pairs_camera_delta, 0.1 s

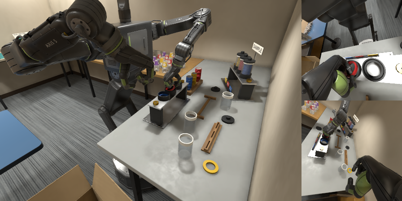R -35 -39 467, 5 85 53, 89 -28 36, 11, tips 18 29 106, 18 65 108, 6 43 74, -10 40 66, -21 39 60. L 136 -70 891, 37 81 46, 92 -27 -27, 0, tips 18 -35 106, 19 -52 108, 7 -44 63, -10 -43 57, -22 -42 52. Base. Camera 573, -6 -85 -53

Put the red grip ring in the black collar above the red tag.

R: position x=+0 y=+0 z=+0 rotation rx=-0.1 ry=+0.0 rz=+0.0 grip=+1 thumb thumb_x=+0 thumb_y=-1 thumb_z=+0 index index_x=+0 index_y=+0 index_z=+0 middle middle_x=+0 middle_y=+0 middle_z=+0 ring ring_x=+0 ring_y=+0 ring_z=-1 little little_x=+0 little_y=+1 little_z=+0 | L: position x=+0 y=+5 z=+2 rotation rx=-0.1 ry=-0.1 rz=+0.1 thumb thumb_x=+1 thumb_y=-5 thumb_z=-2 index index_x=+1 index_y=+5 index_z=-3 middle middle_x=+0 middle_y=+0 middle_z=+0 ring ring_x=+0 ring_y=+0 ring_z=+0 little little_x=+0 little_y=+0 little_z=+0 | base forward=+0 left=+0 turn_left=+0.0
